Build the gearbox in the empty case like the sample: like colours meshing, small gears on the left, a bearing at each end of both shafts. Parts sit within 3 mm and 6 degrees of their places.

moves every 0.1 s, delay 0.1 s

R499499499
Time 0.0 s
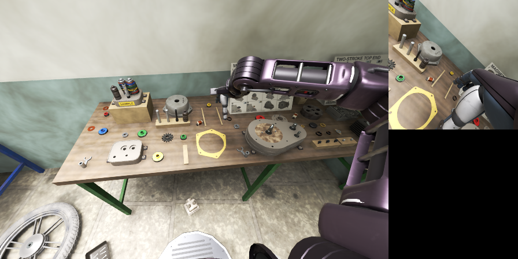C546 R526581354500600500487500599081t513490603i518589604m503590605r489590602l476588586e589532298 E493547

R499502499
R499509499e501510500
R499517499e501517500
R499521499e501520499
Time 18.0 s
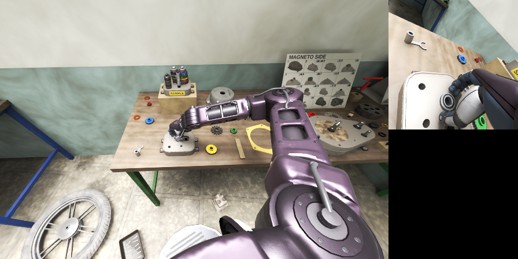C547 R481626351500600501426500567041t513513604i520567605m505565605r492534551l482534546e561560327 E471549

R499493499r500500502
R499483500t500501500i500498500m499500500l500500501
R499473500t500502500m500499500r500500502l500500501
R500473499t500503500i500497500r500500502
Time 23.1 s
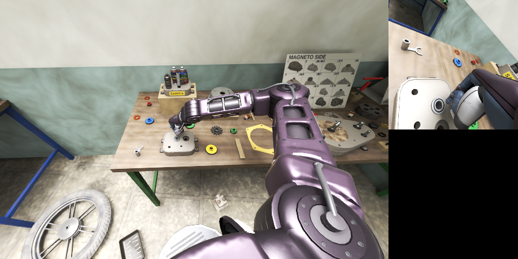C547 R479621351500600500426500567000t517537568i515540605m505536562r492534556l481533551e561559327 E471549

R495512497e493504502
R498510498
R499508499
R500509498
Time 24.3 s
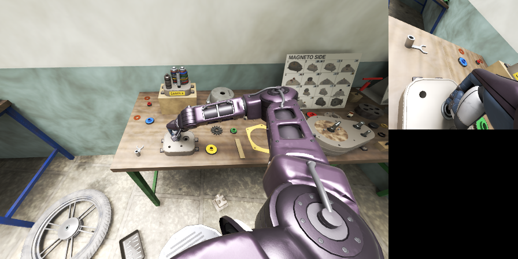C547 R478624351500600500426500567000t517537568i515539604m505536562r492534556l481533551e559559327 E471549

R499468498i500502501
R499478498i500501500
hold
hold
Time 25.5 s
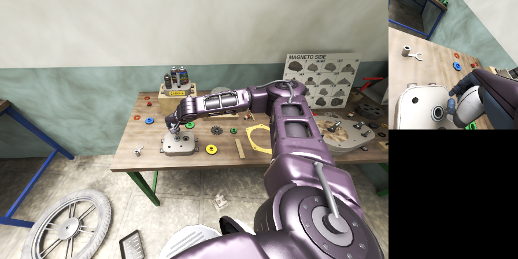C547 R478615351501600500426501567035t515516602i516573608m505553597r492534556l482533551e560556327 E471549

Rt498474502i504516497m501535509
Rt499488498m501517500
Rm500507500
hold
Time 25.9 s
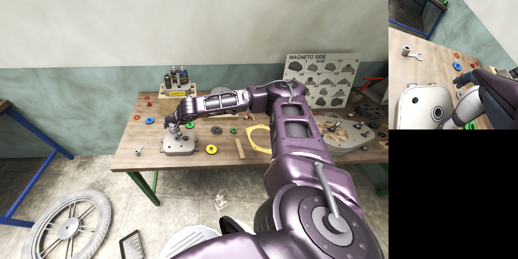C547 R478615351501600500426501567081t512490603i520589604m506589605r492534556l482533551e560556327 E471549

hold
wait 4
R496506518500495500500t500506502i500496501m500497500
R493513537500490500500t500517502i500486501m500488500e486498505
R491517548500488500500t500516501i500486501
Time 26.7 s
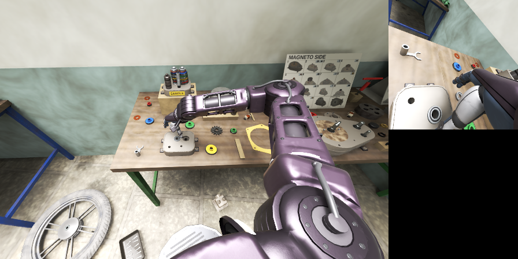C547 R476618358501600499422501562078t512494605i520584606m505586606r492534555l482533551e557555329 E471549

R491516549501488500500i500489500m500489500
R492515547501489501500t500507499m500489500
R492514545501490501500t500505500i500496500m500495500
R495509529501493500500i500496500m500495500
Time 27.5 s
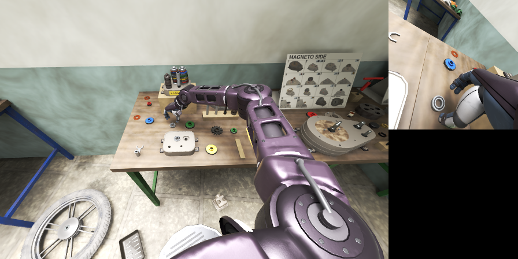C547 R473625380501600500412500547044t513514604i520571606m505569605r492534555l482533550e543561331 E471549

Rt500496501i500498500m500500501r500500501l500500501
R499501499t500496500m500500501l500500501
R496510498500500501500l500500501
R494520497
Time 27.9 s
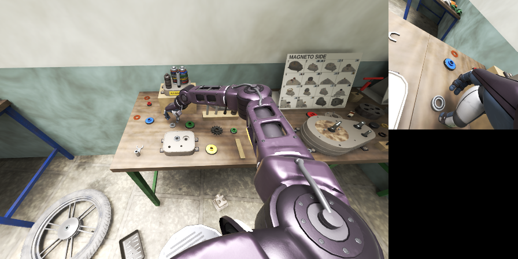C547 R472627380500600500412500547046t513511604i520569605m505569606r492534556l482533550e543562331 E471549

R494524498
R496520498500500500500
R499512498
hold
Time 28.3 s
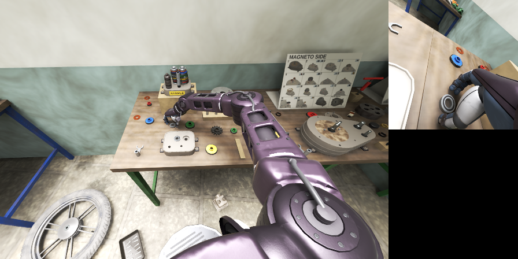C547 R471635379500600500412500547046t513510604i520569606m505569605r492534556l482533550e540567330 E471549

hold
Rt500506500i500495500m500495500
hold
Ri500495500
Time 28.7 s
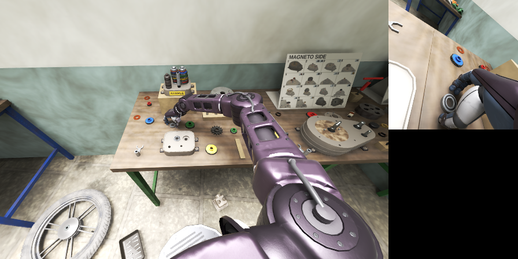C547 R471635380500600500412500547040t513514604i520566606m505566605r492534556l482533550e540567330 E471549

Rt500504500i500495500m500495500
Rt500504500i500495500m500495500
Ri500494500m500495500
Rt500504500i500494500m500495500
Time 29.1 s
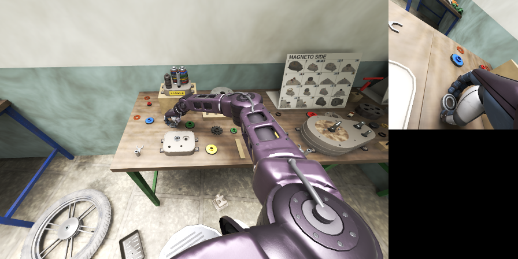C547 R471635380500600500412500547031t513518604i520560606m505561605r492534556l482533550e540567330 E471549

Rt500504500i500494500m500495500
Rt500499500i500493500m500495500
Rt500503499i500497499m500498499
Rt501510498i499496498m500497498r500500498l500500498
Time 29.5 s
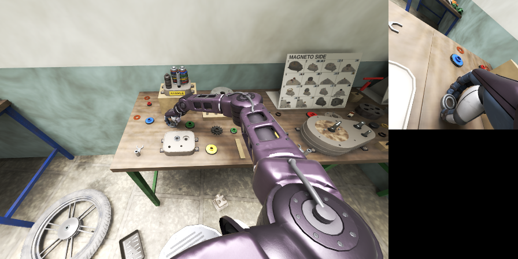C547 R471635380500600500412500547028t513517605i520556606m505558606r492534556l482533550e540567330 E471549

Rt501517496i499495498m500496498
R500497499t501517496i499493498m500494498r500500497l501500498
R501479496500501500500l501500498
R504460492500503500500t501514497i499492498m500493498r500500498e517469503
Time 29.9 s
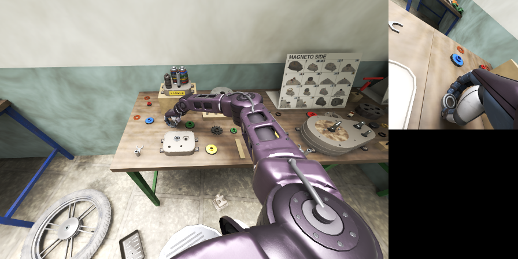C547 R471632379500600500412500547025t512520604i520557605m505558605r492534553l483533548e541565330 E471549

R513462481500509500500r500500498l501500498e529464500
R520476470500516499500r500500498l500500498e535473496
R524488463499519500500e538485492
R525490462500520500500r500500498l500500498
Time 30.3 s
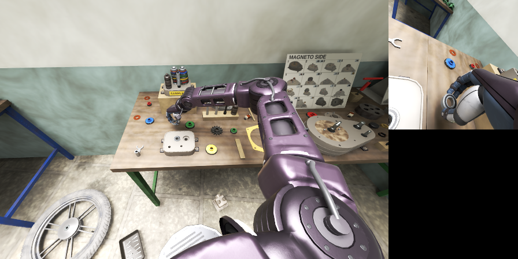C547 R478621369500600500422500562025t512520604i520557605m506558605r492533551l482533546e554554330 E471549

R526491461500521500500
R525492462500520500500
R521502467499517500500t502515496r500501498l500501499
R516511475499513500500
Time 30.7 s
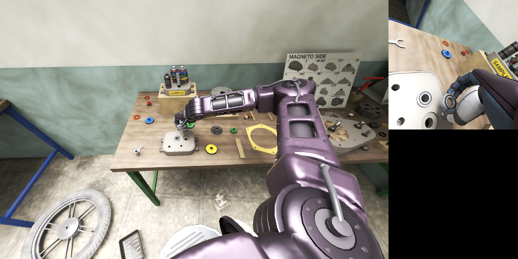C547 R488619355500600500441499581025t512520604i520557605m506558605r492534549l482533544e566555325 E471549

R509512486499508500500
hold
hold
R499499499r500501499l500501499
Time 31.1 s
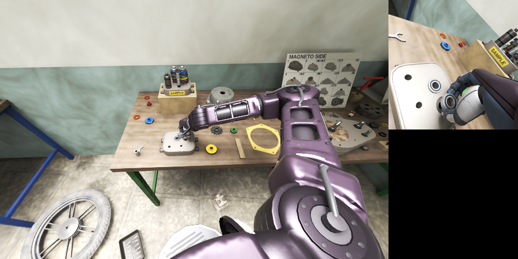C547 R491622351500600500447500585025t513520604i520557605m506558605r492534548l482534544e568557324 E471549

hold
R499502499501499499500
R498506499502498498500
R498509499
R499509499
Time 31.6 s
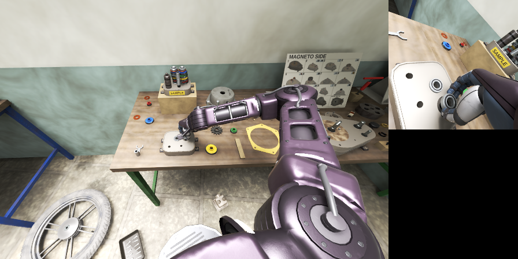C547 R490624351501600501446500584025t513520604i520557605m506558605r492535547l482535543e567558325 E471549

R500507499500499500500
hold
hold
hold
hold
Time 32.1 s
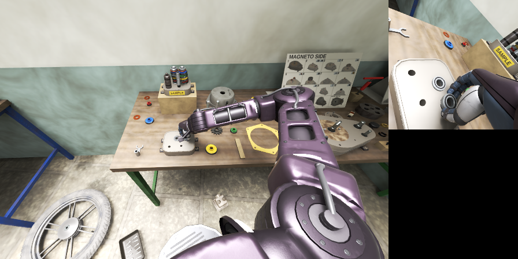C547 R490626351501600501445499583025t513520604i520557605m506558605r492535547l482535543e566559325 E471549

hold
R500501499
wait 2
Rt501507499i499496499m500496499
Rt500499500i500499500m500499500
Rt500498500i500502500m500502500
Rt500496500i500504500m500504500
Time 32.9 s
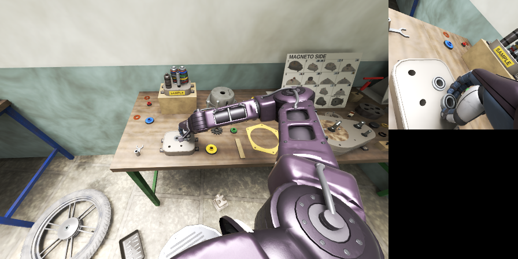C547 R490626351501600501445500583028t513518604i520557605m506559605r492535547l482535543e567559325 E471549

Rt500494500i500509500m500507500r500500501l500500501
Rt500493500i500510500m500507500l501498502
Ri500509500r500499505l500498504
Rt500495500i499506500r500499504l500499503
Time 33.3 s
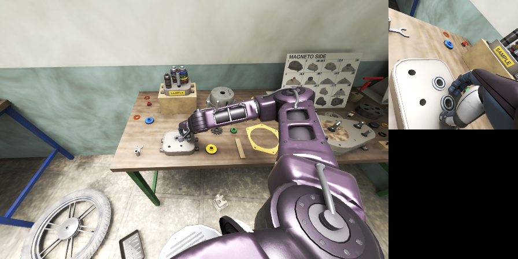C547 R490626351501600501445500583041t513512604i520566605m506566605r492535549l482533545e567559325 E471549

R500498499l500500502
R500493499r500500502l500500501
R499484500t500501500i500499500l500500501e501490500
R499473499t500503500i501497500m500499500r500500502l500500501e504485499
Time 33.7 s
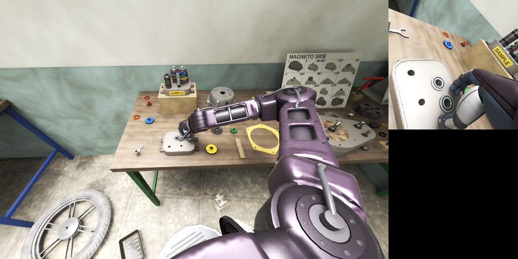C547 R490623351501600501445500584046t513510604i519569605m506567605r492534553l482533547e567557324 E471549

R499474499i501496500r500500503l501500503e504485499
R499485499e503493499
hold
Rt500501500
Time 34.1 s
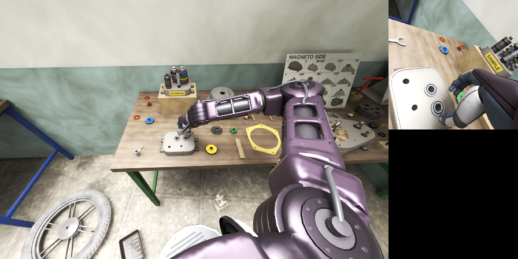C547 R490617351501600501445500583041t513512604i520565605m506566605r492534556l483533550e568554324 E471549

hold
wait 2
B503500501
B513499506
B528497512
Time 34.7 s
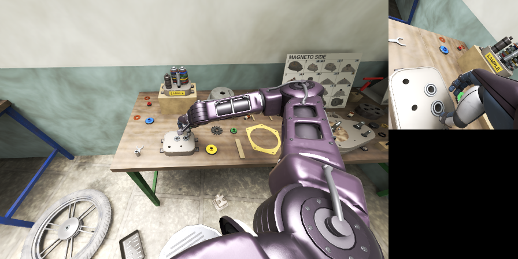C547 R490616352501600501445499583040t513513604i520565605m506566605r492534556l483533550e567554326 E471549

B541496518
B551496522
B556496524
B557496524
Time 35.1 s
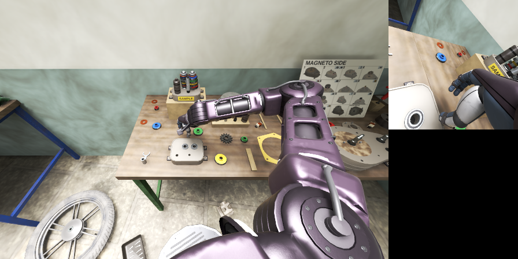C547 R490617352501600501445500583040t513513604i520565605m506566605r492534556l483533550e565554328 E471549

B555497523
B547497520
B537497516
B523498510
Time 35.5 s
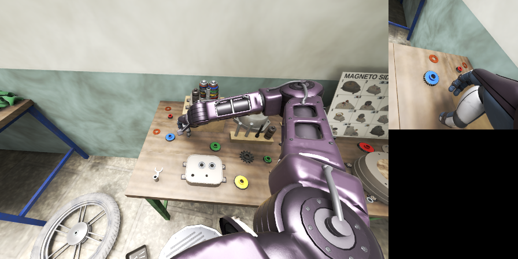C547 R490617351501600501445500583040t513513604i520565605m506566605r492534556l483533550e567554325 E472549

B509499504
hold
hold
hold
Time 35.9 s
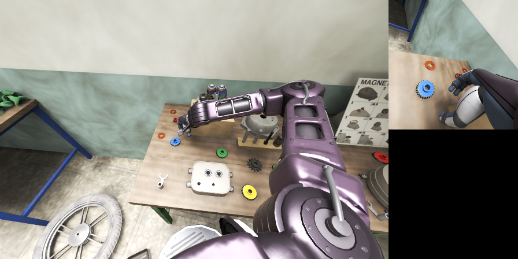C547 R490616351501600501445499583040t513513604i520565605m506566605r492534556l483533550e568554324 E471549

hold
hold
hold
R500499498
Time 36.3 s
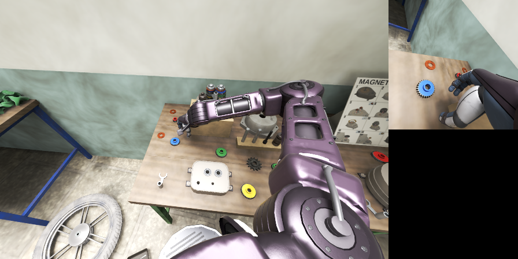C547 R490617351501600501445500583040t513513604i520565605m506566605r492534556l483533550e568554324 E471549

hold
hold
R495491508500504500500i500501500
R490485518500508500500
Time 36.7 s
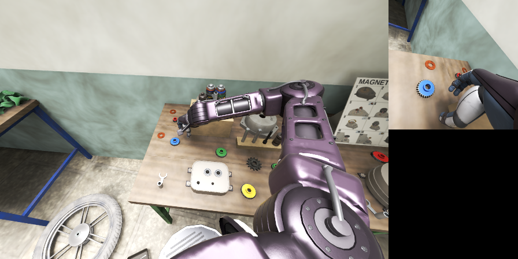C547 R490616352501600501445500584040t513513604i520565605m506566605r492534556l483533550e567553325 E471549

R484490527500513500500
R481500534499516501500
R480507537499517501500
R481510538500516500500e465506510
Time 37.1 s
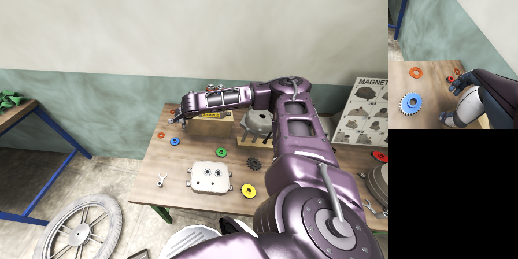C547 R484614364500600500462501592041t513513604i520566605m506566605r492534556l483533550e556554329 E471549

R483514539501511500500e465506508
R485518541501506500500
R487522543
R489523540
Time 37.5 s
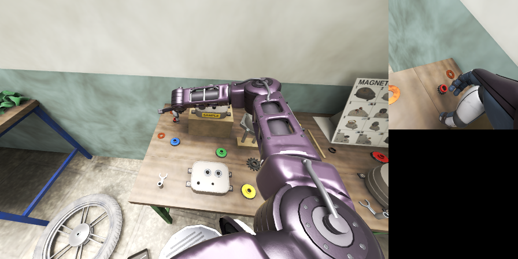C547 R477621380500600499475501597041t513513604i520566605m506566605r492534556l483533550e542558332 E471549

R493515526
hold
R500500500
hold
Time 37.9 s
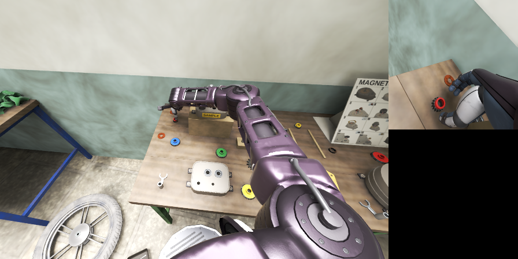C547 R475626389500600499475501597041t513513604i520566605m506566605r492534556l483533550e536561331 E471549

hold
R497511501
R495521501501500500500
R496524501
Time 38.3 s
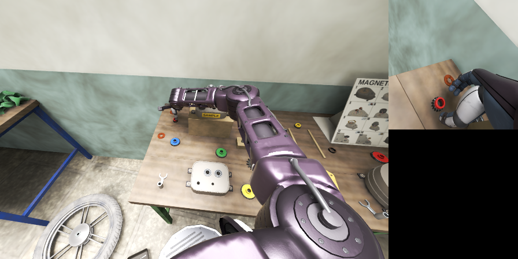C547 R475629390500600500475500597041t513513604i520566605m506566605r492534556l483533550e534564331 E471549

R498519500
R499511499
hold
R500500499
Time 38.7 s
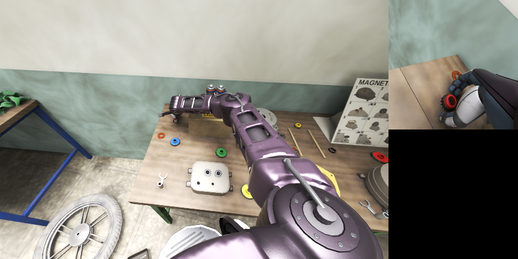C547 R474636390500600500475500597041t513513604i520566605m506566605r492534556l483533550e532568331 E471549

hold
hold
Rt500505500i500495500m500495500
hold
Ri500495500
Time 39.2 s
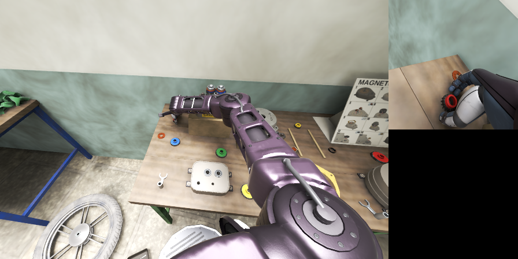C547 R474636390500600500475500597035t513515604i520563605m506563605r492534556l483533550e532568331 E471549

Rt500504500i500495500m500495500
Rt500504500i500495500m500495500
Rt500504500i500495500m500495500
Rt500505500i500495500m500495500
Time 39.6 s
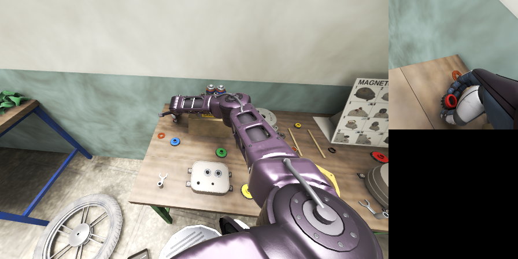C547 R474636390500600500475500597027t513518605i520557605m506557605r492534556l483533550e532568331 E471549

Rt500505500i500495500m500495500
Rt500505500i500495500m500495500
Rt500506500i500495500m500495500
Rt500504499i499499499m500499499
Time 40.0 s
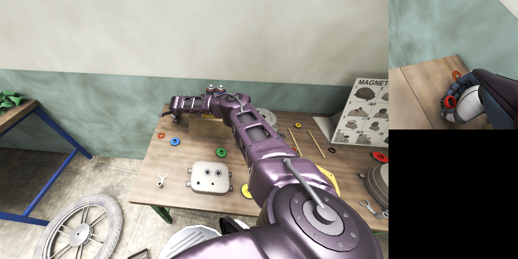C547 R474636390500600500475500597021t513519605i521552606m506553606r492534556l483533550e532568331 E471549

Rt500510497i499497498m499497498r499500499l500500499
Rt501516496i498495498m499495497r499500497l500500498
Rt501517495i499493498m499493497
R499489498l500500498
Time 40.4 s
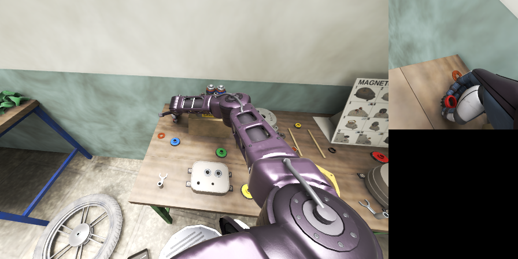C547 R474636390500600500475500597019t513522604i520553605m505553605r491534553l482533548e532568331 E471549

R500471496i499492498r500500498l501500498e510481504
R500463487500497500500m500492497r500500498e518475504
R502470474500491500500t501514496r500500498l501500498
R502482463500485500500
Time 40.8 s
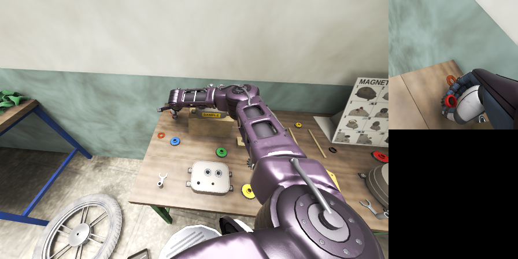C547 R474624385500600501470500595018t513522604i520553605m505552605r491534551l483533546e539559332 E471549

R503491457500483500500r500500498l500500498
R503495454499482500500
R502495453499482500500e527495495
R502495453499482500500r500501498l500501499e524493495
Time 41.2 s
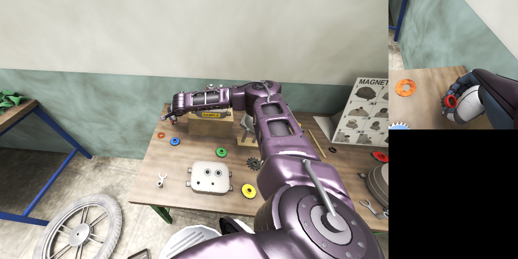C547 R475621368500600500448500585018t513522604i520553605m505552605r492534550l482533545e550557330 E471549

R502495453500482500500e521494495
R503496453500482500500
R503495453499482500500
R502496463499486500500r500501499l500501499
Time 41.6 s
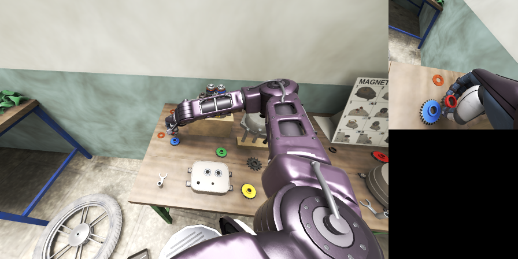C547 R477619349500600501429499570018t513522604i520553605m505552605r492535548l482534544e558555328 E471549

R500498480
hold
hold
R499499499500499499500
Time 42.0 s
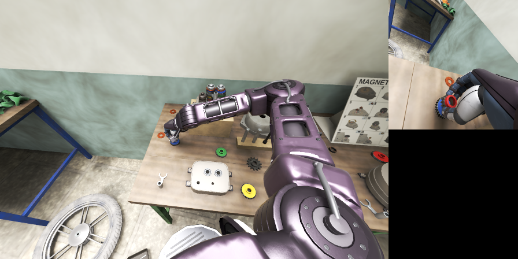C547 R477619345500600500425500566018t513522604i520553605m505552605r492535547l482535543e560555328 E471549

hold
R500499499500500500500
hold
B493498500
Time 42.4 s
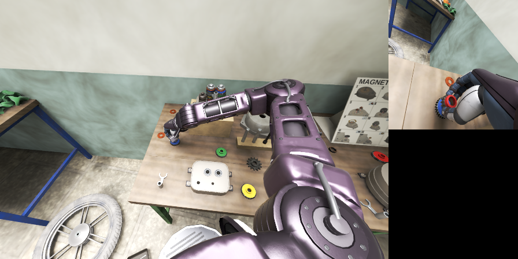C547 R477619345500600500424500565018t513522604i520553605m505552605r492535547l482535543e560555328 E471549

R499500499 B480493500
B466488500
B455485500
B448483500
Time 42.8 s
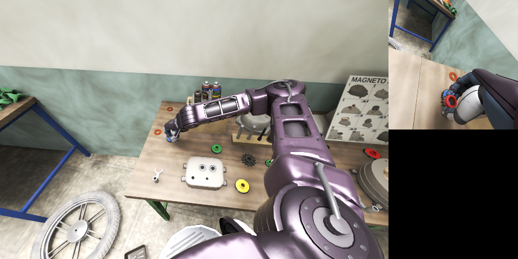C547 R478619344500600500424500565018t513522604i520553605m505552605r492535547l482535543e561555327 E472549

Ri498491497r500501499 B445481500
B444481500
B448482501
B456485501
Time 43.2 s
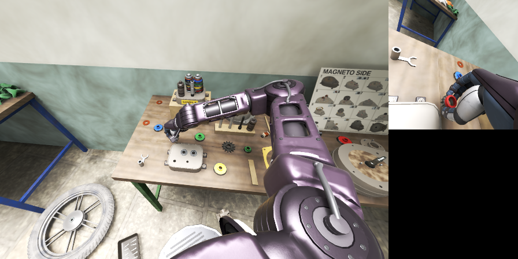C547 R477619345500600500424500565018t513522604i520552605m505552605r492536547l482535543e559555328 E471549

B467489500
B480493499
B492497500
hold
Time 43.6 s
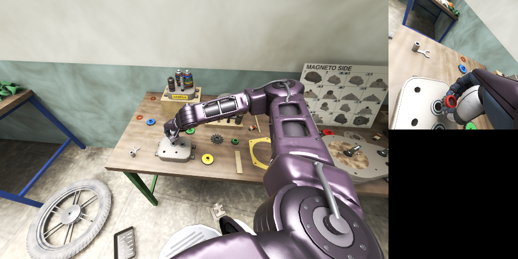C547 R476618345500600500424500565018t513522604i519552605m505552605r492536547l482535543e558555329 E471549

hold
hold
hold
hold
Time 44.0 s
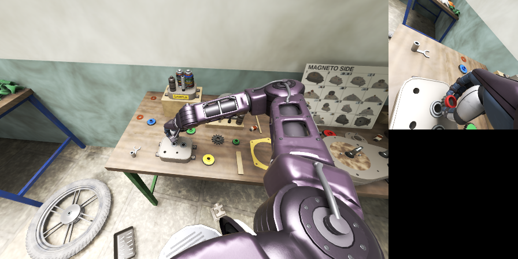C547 R477619345500600500424500565018t513522604i519552605m505552605r492536547l482535543e560555328 E471549

Rt500515496m500493497
hold
hold
R500503497500507501500
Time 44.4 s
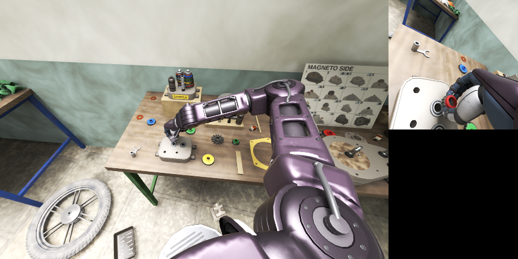C547 R477619345500600500424500565018t511522604i519552605m505552605r492536547l482535543e560555328 E471549

R500507496499514502500
R500510495499516503500
R500510496499513502500
R500510497500507501500
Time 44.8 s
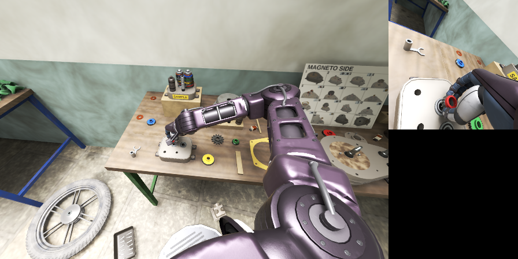C547 R477622343497600499438499578018t511522604i519552605m505552605r492536547l482535543e559560328 E471549

R500510498
hold
hold
hold
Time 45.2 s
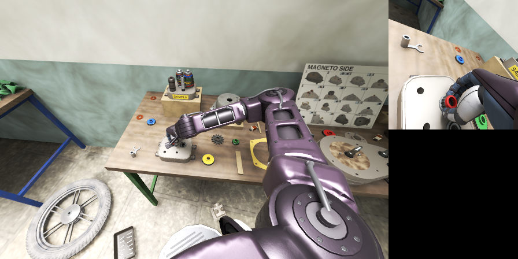C547 R477625343496600499440499580018t511522604i519552605m505552605r492536547l482535543e558561328 E471549

Rt502511498i499494498m500495498
Rt501504499i500498499m500498499
Rt500499500i500501500m500501500
Rt500497500i500503500m500503500
Rt500495500i500505500m500505500
